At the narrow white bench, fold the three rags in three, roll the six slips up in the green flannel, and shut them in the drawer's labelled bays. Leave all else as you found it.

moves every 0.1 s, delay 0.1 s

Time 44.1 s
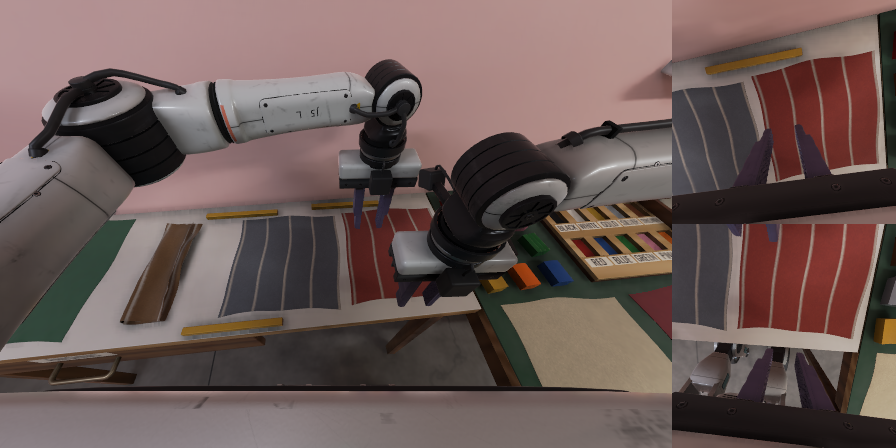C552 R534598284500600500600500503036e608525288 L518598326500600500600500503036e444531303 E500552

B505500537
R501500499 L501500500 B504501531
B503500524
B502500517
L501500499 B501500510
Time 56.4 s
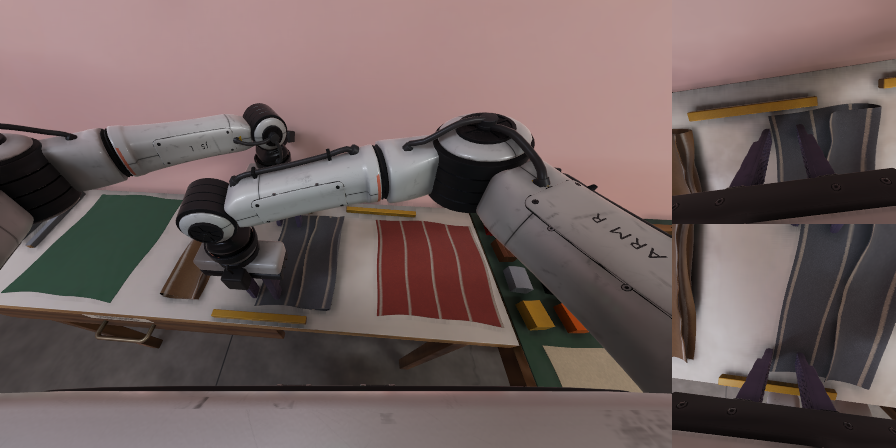C552 R463618295500600500600500493038e537537300 L470618343500600500600500493040e410541298 E500552

hold
R501502500500500500496
hold
R500502500 L499502500500500501496
R500502500500500500496
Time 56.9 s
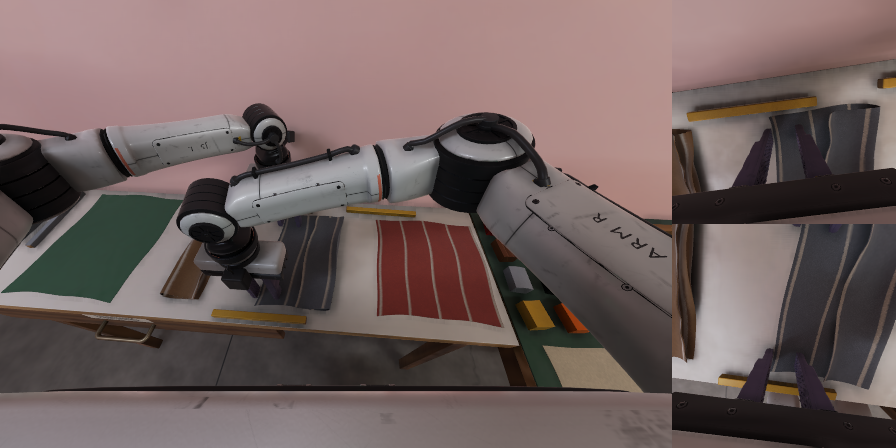C552 R463618295500600501600500493036e537537300 L470618343500600500600500493033e410541298 E500552

L499502500500500501496
hold
R500503500500500500496 L498502500500500500496
hold
R500502500500500500496 L499502500499500501496
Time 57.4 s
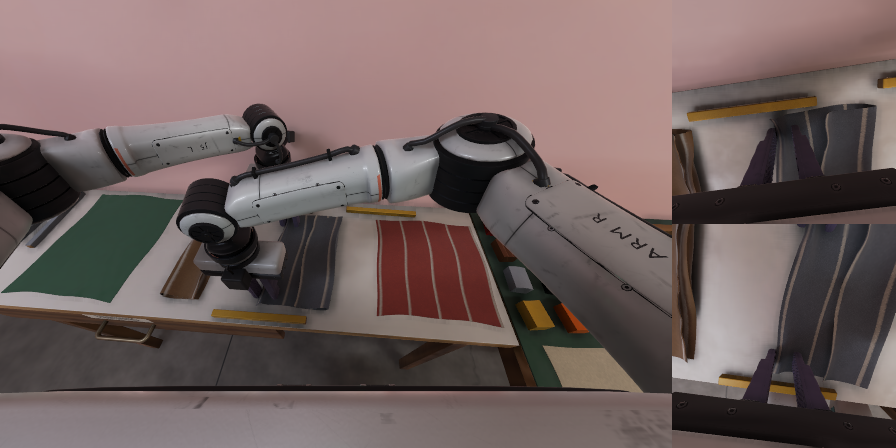C552 R463618295500600501600500493028e537537300 L470618343501600501600499493025e410541297 E500552

hold
R501503500500500500496 L499502500500500500496
hold
R500502500500500500496 L499502500500500501496
hold
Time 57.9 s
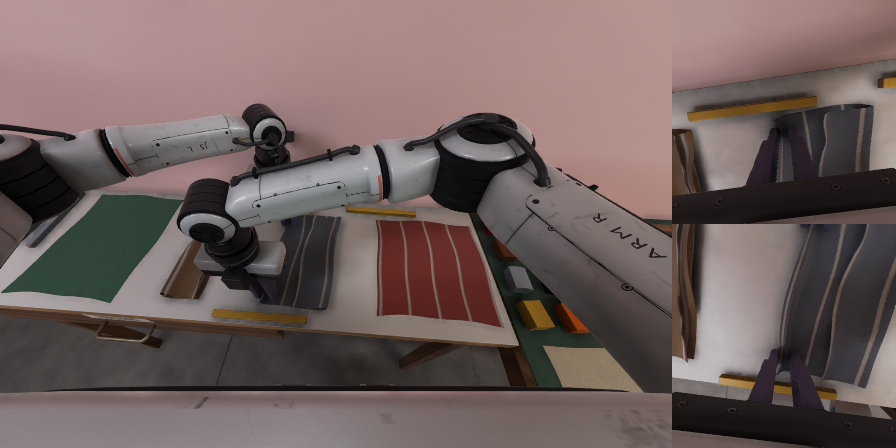C552 R463618295500600501600500493016e537537300 L470618342500600500600500493013e410541298 E500552

R500502500500500500496 L499502500500500500496
hold
R500502500500500500497 L499502500500500500497
hold
R500502500500500500497 L500502500499500501497
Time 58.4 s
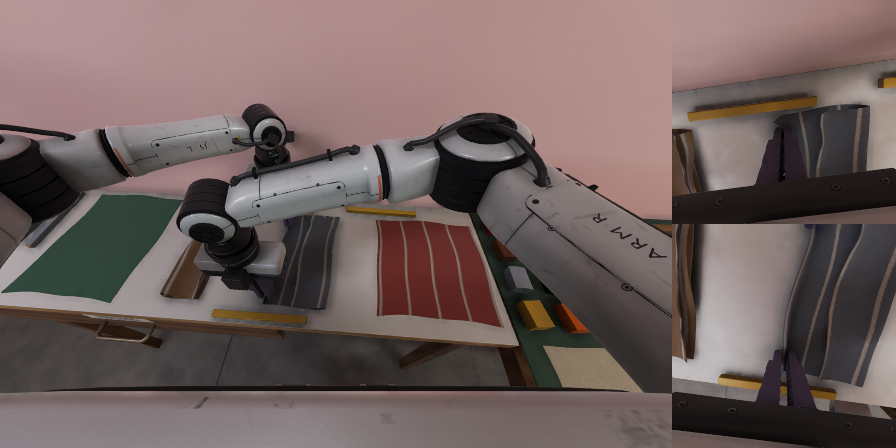C552 R463618295500600501600500493009e537537300 L470618342500600501600500493003e410541297 E500552

hold
R501502500499500500497
L500502500500500500505
hold
R500502500500500500505
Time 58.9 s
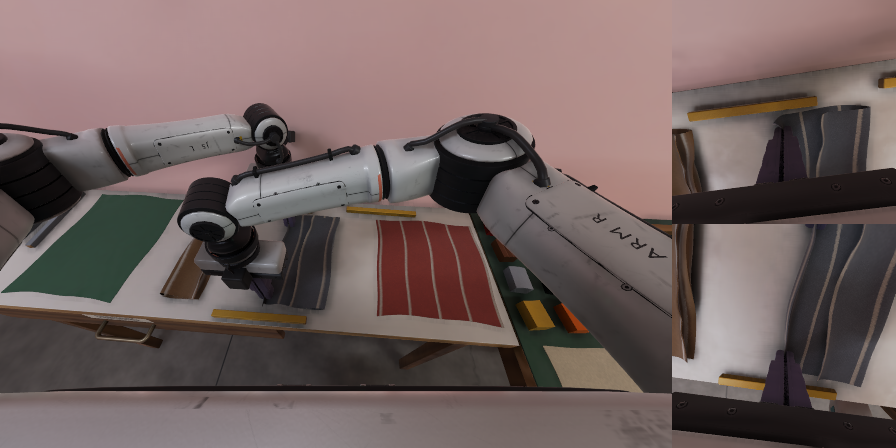C552 R463618295500600500600500493003e537538300 L470618342500600500600500493003e410541298 E500552

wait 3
L499502500
hold
hold
R502493500501500503500 L501493500500500504500
R504484500501500506500 L503484500501500507500
R508481499500500508500 L508480499501500508500
R511482498500500508500 L511482499500500508500
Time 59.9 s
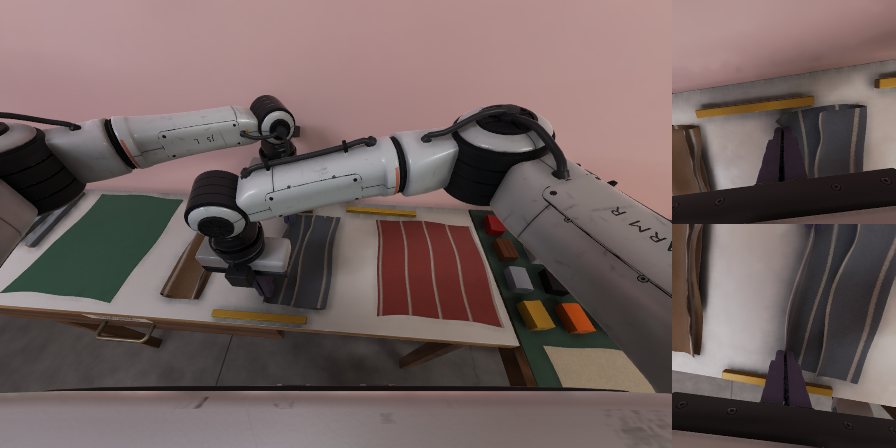C552 R465612294492600501599508493003e545536302 L471612342492600501599508493003e415537300 E500552

R514485499500500508500 L514485499500500508500
R516488499500500508500 L517488498501500508500
R519492498500500507500e535497503 L519491498501500508500
R521495498500500507500 L521494498501500508500
R521499498500500507500 L521499497501500508500
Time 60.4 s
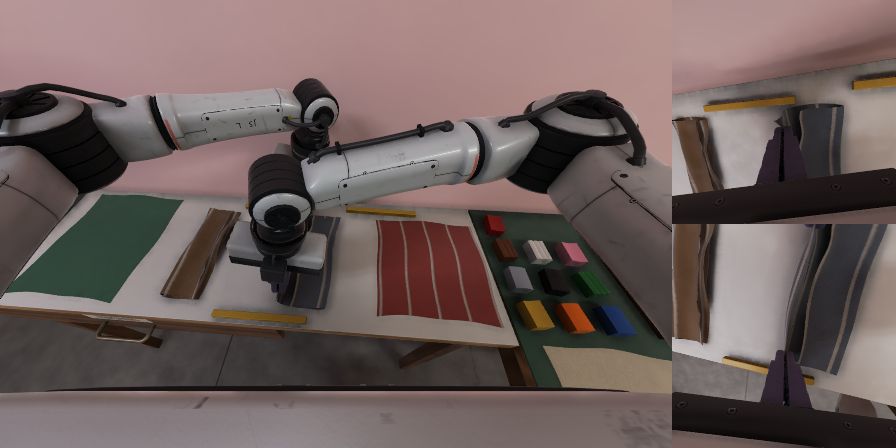C552 R475606293477597502597523494003e564534304 L481606341477597502597523493003e431533303 E500552

R521503497500500508500 L521503498501500508500
R520507498501500508500 L520507498501500507500
R519510498500500507500 L519510498501500507500
R516513498500500507500 L516512498501500507500
R512514499500500507500 L513513499500500507500
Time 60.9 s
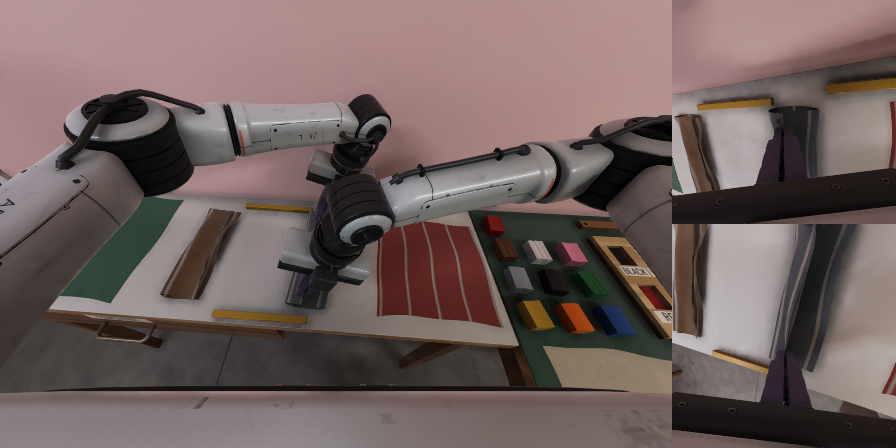C552 R484610292464593503593536494003e581539301 L491610340464593503593536494003e447535304 E500552

R507509499500500504500 L507509500500500504500
R503503499500500501500 L502503500
L499500500
hold
L501500500
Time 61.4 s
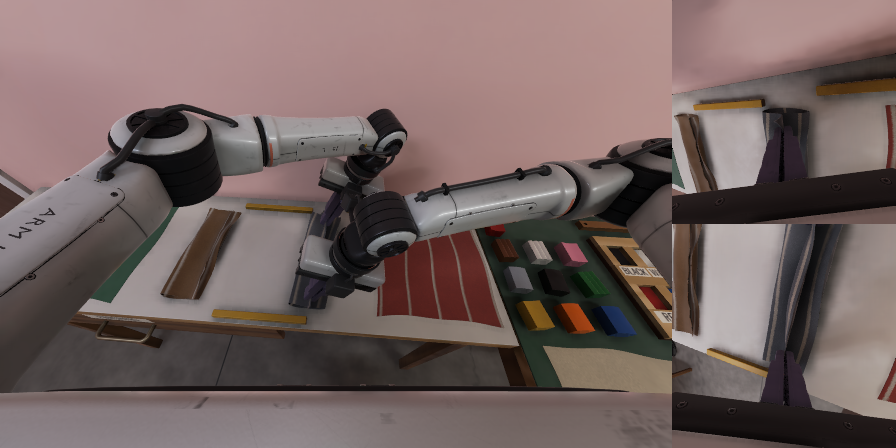C552 R487613292460591503591540494003e589543298 L493613340460591503591540494003e456537302 E500552

hold
R500500500500500500535 L500500500500500501535
hold
hold
hold
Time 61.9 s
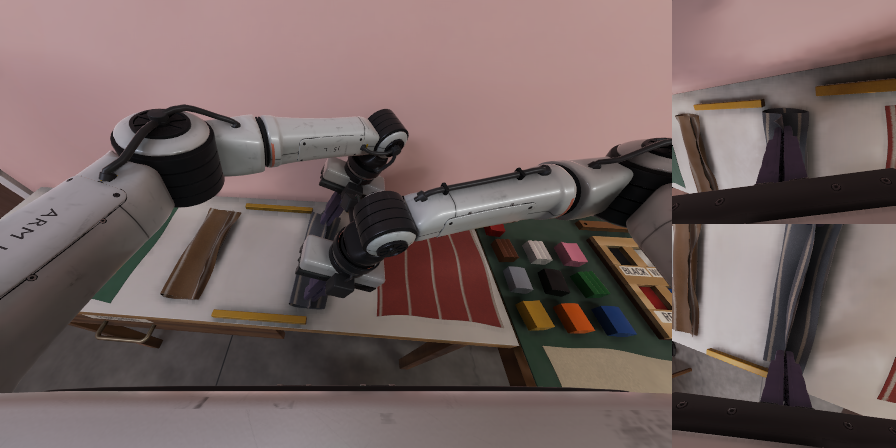C552 R487613292460591503591540494003e589543298 L493613340459591503591541494013e456537302 E500552

hold
hold
hold
hold
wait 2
R501503500500500493503 L501504500499500492503
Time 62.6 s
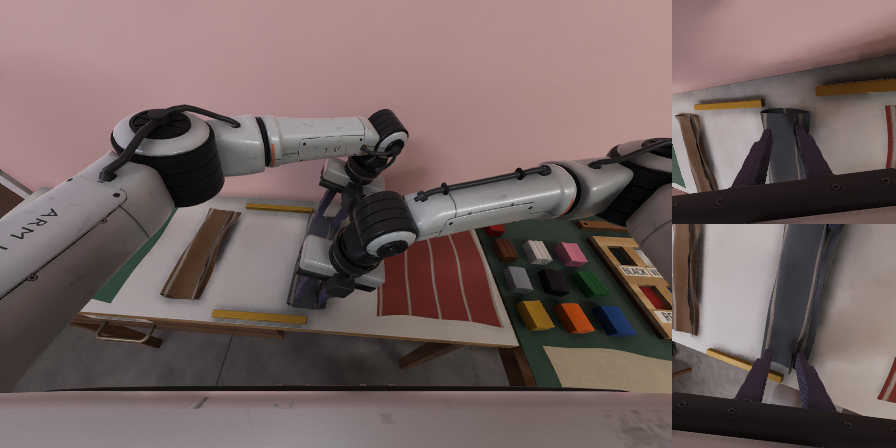C552 R487613292460591503591540494038e589543298 L493613340459591503591541494038e456537302 E500552

R503506500499500485500e467485512 L503507500499500484500
R503507500499500481500 L503507500499500481500
R505506499499500481500 L505506499499500482500
R506505499499500482500 L506505499498500482500
R506504500499500483500 L506505499498500483500
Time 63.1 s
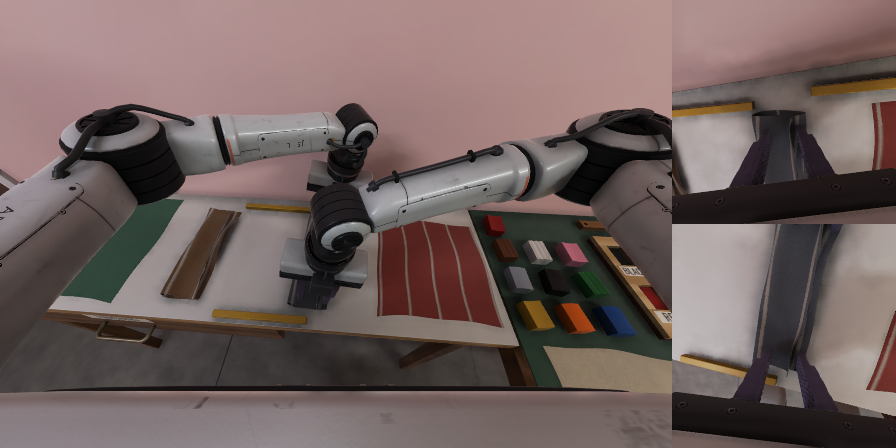C552 R489616292487599501599513493041e569536303 L496616339487599501599513493041e437540304 E500552

R509503499499500490500 L509503500499500489500
R512501498500500497500 L512501499500500496497
R516500498500500500497 L516500498
R515500498 L516500498
R514501499 L514501498
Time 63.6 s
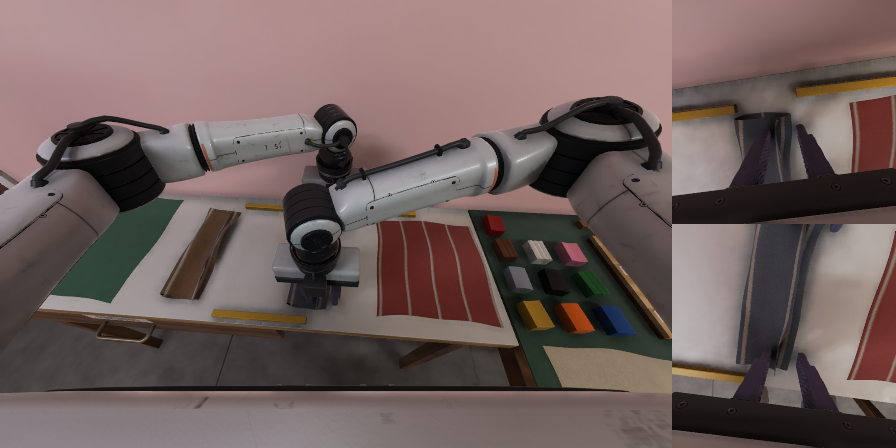C552 R495617291500600500600500493041e569535303 L502617339500600500600500493038e437542303 E500552

R514501499 L514501499
R515500498 L514500499
R516498498 L514498498
R516489499e516489497 L511489497e508499500
R517480499 L508479497500500500503e506489501
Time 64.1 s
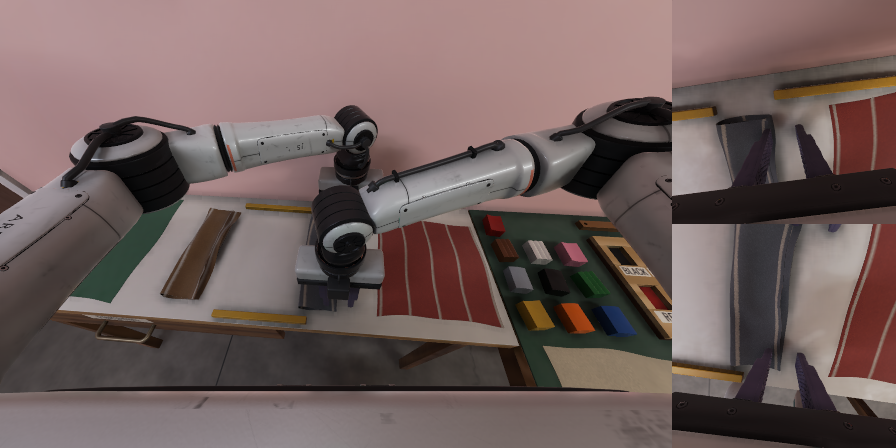C552 R504616290500600500600500493038e578533302 L509616338500600500600500493038e443542303 E500552

R518475499 L506475496e503483501
R518476499500500499503 L505476495
R511486500 L503486497
R503496500
R500500500 L500500500
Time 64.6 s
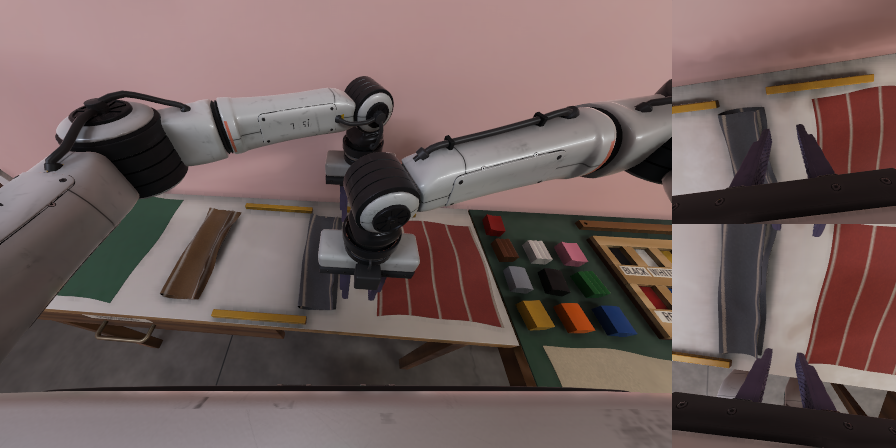C552 R511606290500600500600500493041e585527300 L512605336500600500600500493041e444536304 E500552

hold
hold
hold
R515503500 L515503500
R529505499 L529505500
R536506498 L536506499
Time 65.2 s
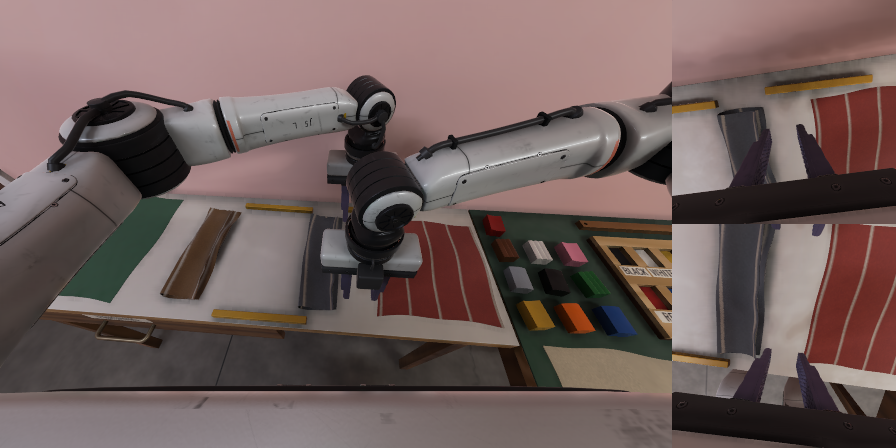C552 R516606290501600500600499493041e592528297 L517606336500600500600500493041e452536303 E500552

R533505498 L532505499
R519503499 L518503500
L505501500
hold
R500500500500500500500
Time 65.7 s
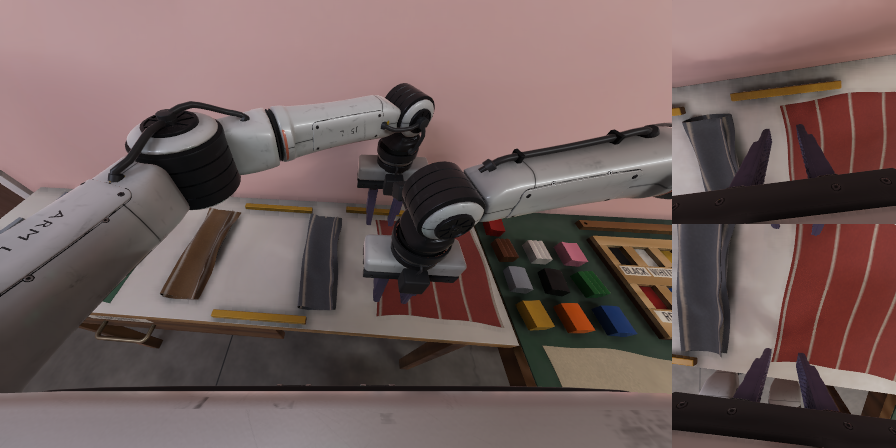C552 R527608289500600500600500493041e601529293 L527608336500600500600500493041e461537301 E500552

L501500500
hold
hold
L499500500
R499500501 L498500501 B500500499
